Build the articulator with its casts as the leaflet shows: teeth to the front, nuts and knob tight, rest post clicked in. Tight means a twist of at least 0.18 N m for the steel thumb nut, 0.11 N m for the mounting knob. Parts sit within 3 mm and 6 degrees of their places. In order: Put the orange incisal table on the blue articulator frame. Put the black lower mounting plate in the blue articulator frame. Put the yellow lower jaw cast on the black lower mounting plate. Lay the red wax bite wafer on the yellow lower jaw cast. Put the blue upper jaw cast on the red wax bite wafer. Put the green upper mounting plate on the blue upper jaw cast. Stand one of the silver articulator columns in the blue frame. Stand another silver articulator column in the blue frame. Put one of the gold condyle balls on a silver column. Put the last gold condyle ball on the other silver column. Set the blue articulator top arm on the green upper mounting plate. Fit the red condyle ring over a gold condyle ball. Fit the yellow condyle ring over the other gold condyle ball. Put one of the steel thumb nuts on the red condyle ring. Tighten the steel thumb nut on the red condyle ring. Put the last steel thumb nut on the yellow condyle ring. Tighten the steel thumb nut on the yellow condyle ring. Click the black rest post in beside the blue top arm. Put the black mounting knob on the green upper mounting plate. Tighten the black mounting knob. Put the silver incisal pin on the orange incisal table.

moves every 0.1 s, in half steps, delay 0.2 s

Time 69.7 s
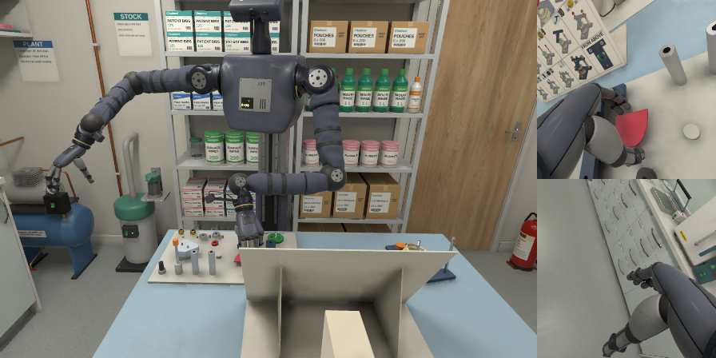C522 R327607504500600500430500428096t515488623i521606624m504606625r487607622l472604602e356530596 L479646458500600500467500594062t515492625i523415625m506416626r490460566l479461559e550596498

Lt500501500i500505500m500501500
Li500505500
Li500505500
Li500505500
Lt500499500i501500500m500501499
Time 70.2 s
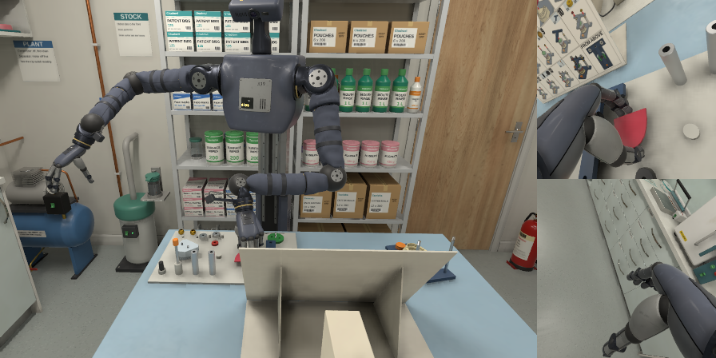C522 R327607504500600500430500428096t515488623i521606624m504606625r487607622l472604602e356530597 L479646458500600500467500594054t515490625i523423626m506420626r490460566l479461559e550596498

Lt500493500i500501500m500503499r500500499
Lt500488499i500503499m500505499r500500497l500500498
Lt500487499i499505499m500506499l501500497
L502496499i499506499r500500497
L502492499t501488499i499508499m500508499r500500497l501499498
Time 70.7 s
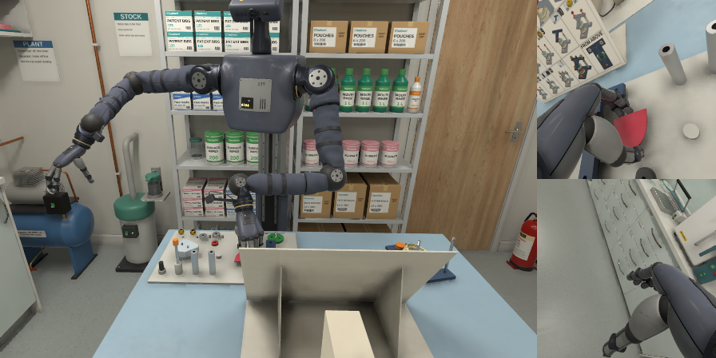C522 R327607504500600500430500428096t515488623i521606624m504606625r487607622l472604602e356530597 L479646458500600500467500594051t515490625i524426626m506421625r490460565l479461559e550596498

L500484500r500500497l500500498
L501476502m500507499r500500497l500500498
L500472500
L500472500t500487499r500499497l500499498
L500476500
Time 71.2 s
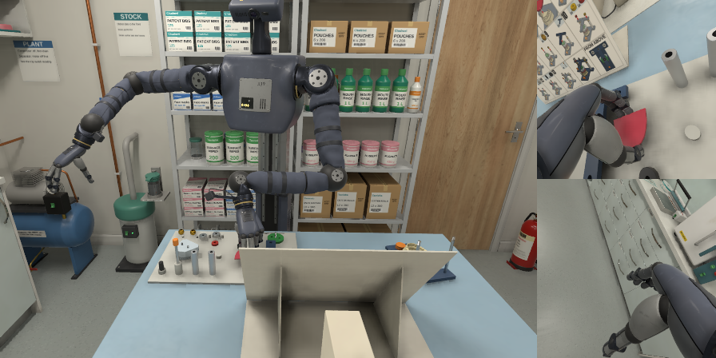C522 R327607504500600500430500428096t515488623i521606624m504606625r487607622l472604602e356530597 L479644458500600500467500594050t516489624i523427626m506422625r490460560l479460555e551595498

L500482500
L502492499r499499499l500499498
hold
hold
Lr500499499
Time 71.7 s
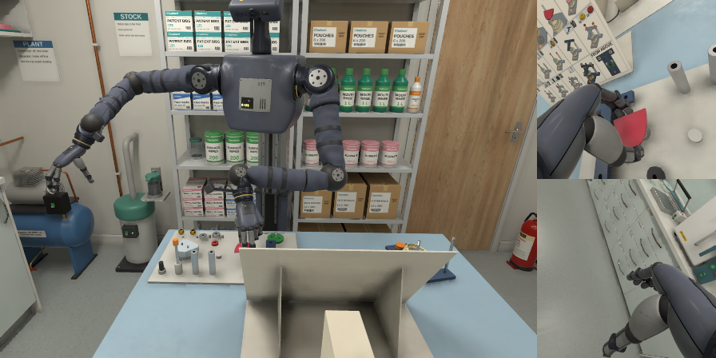C522 R327607504500600500430500428096t515488623i521606624m504606625r487607622l472604602e356530597 L479638458500600500467500594050t516489624i523427626m506423625r490459557l478459552e550595497

L501498502
L508486502
L519472500e517492490
L542462500e538488489
L564460501500498500500e558484495
L588464503e580480505
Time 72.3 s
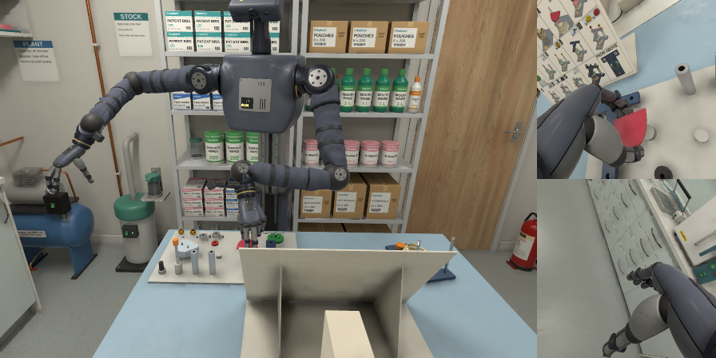C522 R327607504500600500430500428096t515488623i521606624m504606625r487607622l472604602e356530597 L482634458500600499467500594050t516489624i523427626m506423625r490458556l478458551e552594496

L603470503500498500500e595472510
L610476503499498498500e603464515
L610480503e604456521
L609482502502498499500e606446524
L610486501502496499500e604432525
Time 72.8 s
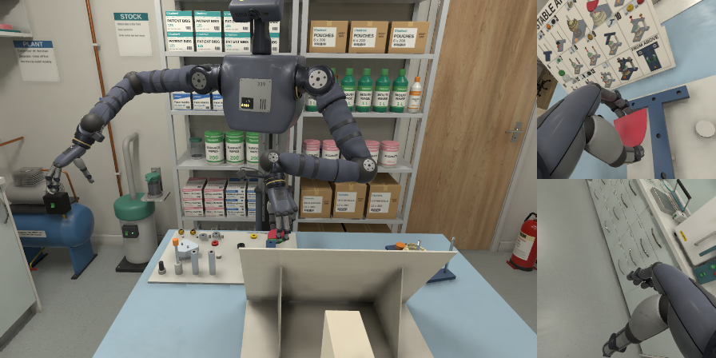C522 R327607504500600500430500428096t515488623i521606624m504606625r487607622l472604602e356530596 L504626459500600499465501594050t515489624i523427626m506423625r490458556l478458551e574588497

L611488502
L611490502500496500500
L611492502
L611496502499498498500
L611498502501498497500
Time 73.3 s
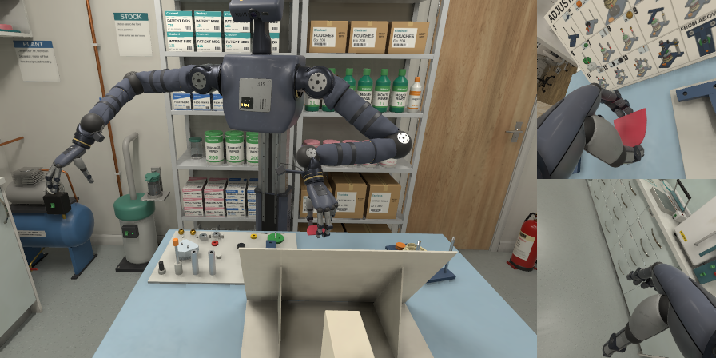C522 R327607504500600500430500428096t515488623i521606624m504606625r487607622l472604602e356530596 L536622459500600499463501593050t515489624i523427626m506423625r490458556l478458551e602568504

L611498502502496499500
L611500502
L611502502500498500500
L613504501
L613506501500498500500
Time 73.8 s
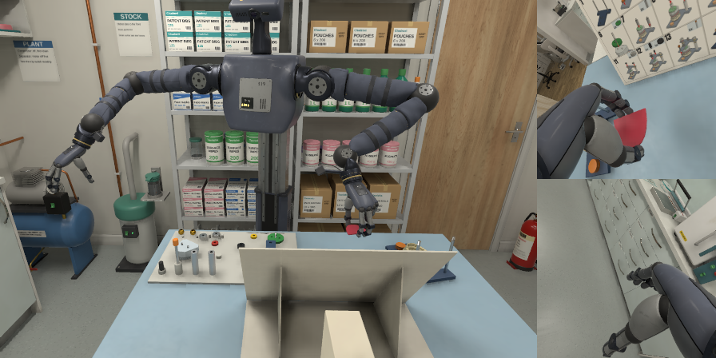C522 R327607504500600500430500428096t515488623i521606624m504606625r487607622l472604602e356530596 L566622460501600500461501592050t515489624i523427626m506423625r490458556l478458551e618531507

L611512502500496500500
L609516502
L604522502501498497500
L598526504501498497500
L578532502
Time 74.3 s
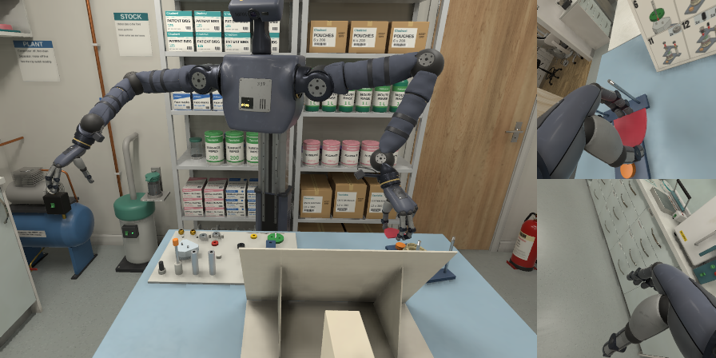C522 R327607504500600500430500428096t515488623i521606624m504606625r487607622l472604602e356530597 L595625460501600500459501591050t515489624i523427626m506423625r490458556l478458551e615507504

L557536501500498500500
L529534501
L512526500
L503516501
L500508500
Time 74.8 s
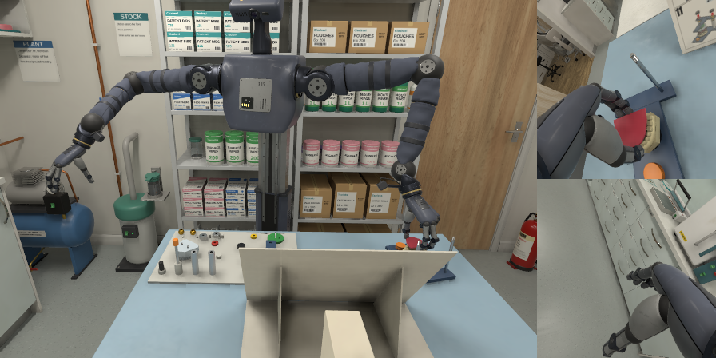C522 R327607504500600500430500428096t515488623i521606624m504606625r487607622l472604602e356530597 L611633460501600500458500591050t515489624i523427626m506423625r490458556l478458551e616510505

hold
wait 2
L500500500
L497502499
L497504499498502501500
L500504500
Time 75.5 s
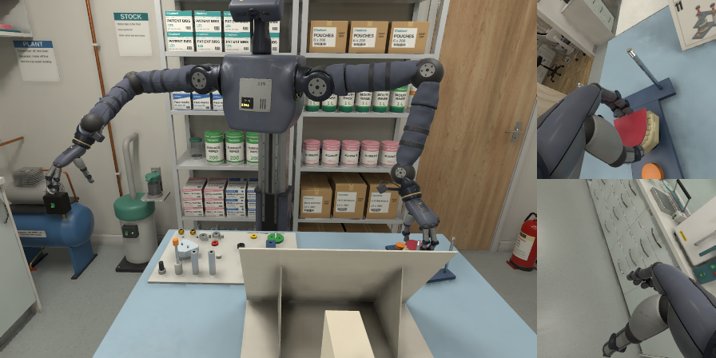C522 R327607504500600500430500428096t515488623i521606624m504606625r487607622l472604602e356530597 L611635460501600500458501591050t515489624i523427626m506423625r490458556l478458551e617513506

L500504500
L500504500
hold
hold
hold
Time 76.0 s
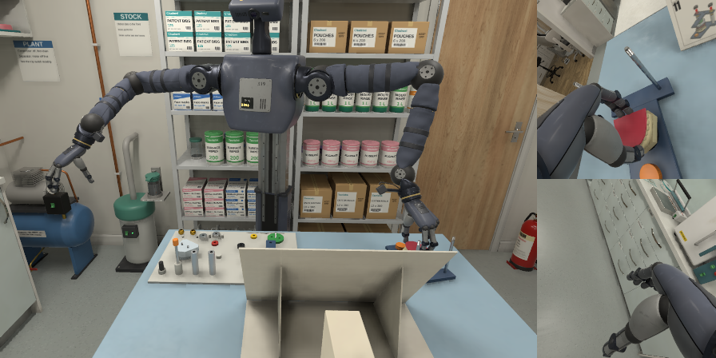C522 R327607504500600500430500428096t515488623i521606624m504606625r487607622l472604602e356530597 L611636460501600499459501591050t515489624i523427626m506423625r490458556l478458551e617514506

L498494501
L498490501
L500492500
hold
hold
hold
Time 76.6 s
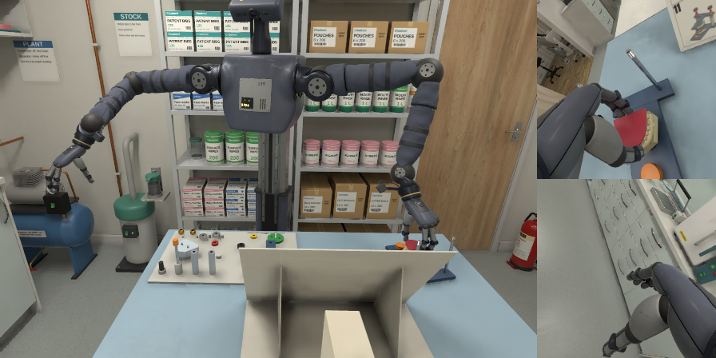C522 R327607504500600500430500428096t515488623i521606624m504606625r487607622l472604602e356530597 L611635460501600499459501591050t515489624i523427626m506423625r490458556l478458551e617513506

L502502499498500501500
L504506500495502503500
L503508501
L500506500
L500504500
L500504500
hold
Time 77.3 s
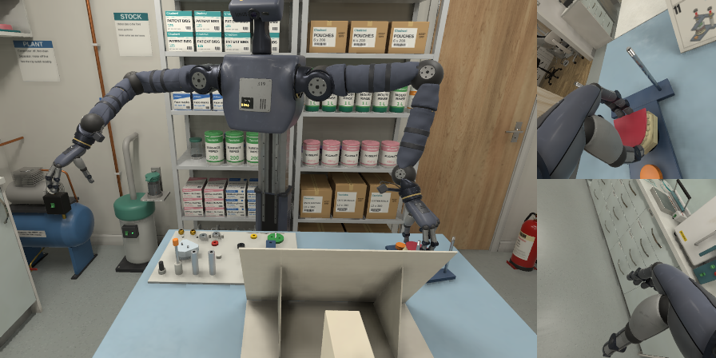C522 R327607504500600500430500428096t515488623i521606624m504606625r487607622l472604602e356530597 L611636460499600497459502591050t515489624i523427626m506423625r490458556l478458551e617514506

hold
hold
Lt500493499i500503499m500503499
L500504500t500501500i500501500m500501500
Lt500501500i500498500m500499500
Lt500502500i500497500m500497500
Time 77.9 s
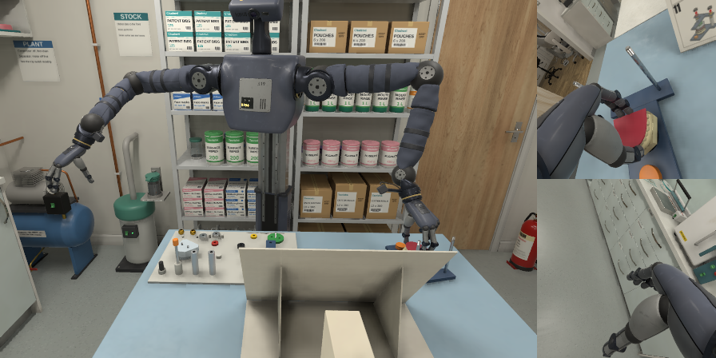C522 R327607504500600500430500428096t515488623i521606624m504606625r487607622l472604602e356530597 L611637460499600497459502591050t515489624i523427625m506422625r490458556l478458551e617515506

Lt500503500i500496500m500496500
Lt500505500i500490500m500493500r500501502l500501501
Lt500502500i500491500m500495500r500503503l500501503
Lt500499500r500501506l500501503
Lt500497500r500500504l501501505
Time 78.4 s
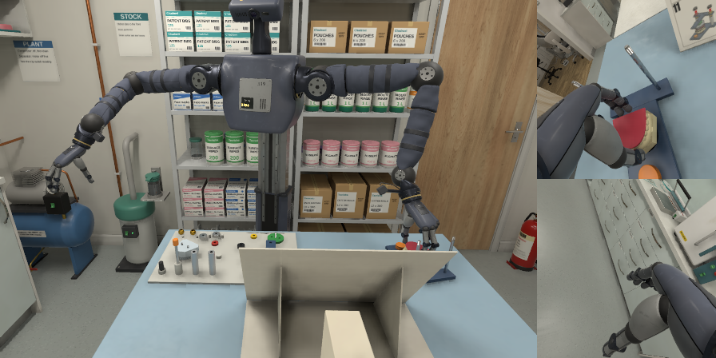C522 R327607504500600500430500428096t515488623i521606624m504606625r487607622l472604602e356530597 L611637460499600497459502591063t515495624i524418626m506416625r490459557l478459552e617515506

L500498500r500500503
L500496500r500500502l500500503
L500494500r500500502l500500502
L500488500r500500502
L500478500r500500502
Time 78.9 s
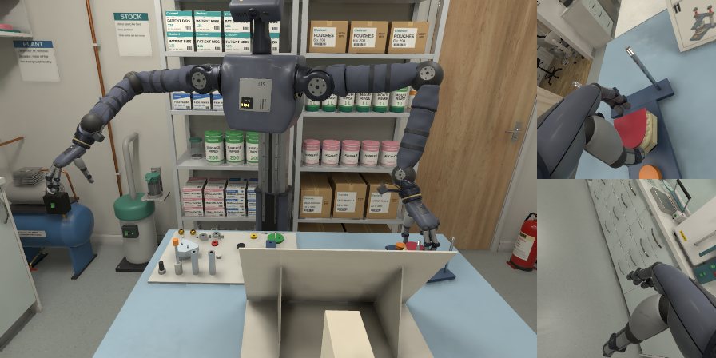C522 R327607504500600500430500428096t515488623i521606624m504606625r487607622l472604602e356530597 L611637460500600497459502591063t515492624i524415625m506415625r490460563l478460558e617515506

L500466500r500500502l500501501
L500452500
L500450500l501500501
L500456500
L500472500
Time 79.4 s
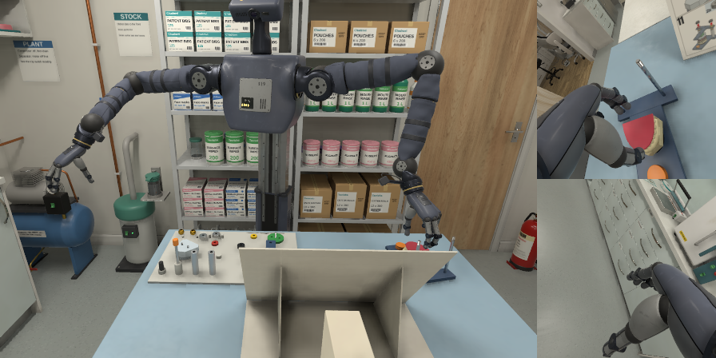C522 R327607504500600500430500428096t515488623i521606624m504606625r487607622l472604602e356530597 L611630460500600497459503591063t515492624i524415625m506415625r490460566l478461559e616507506

L500488500
hold
hold
L500484500
L500466500
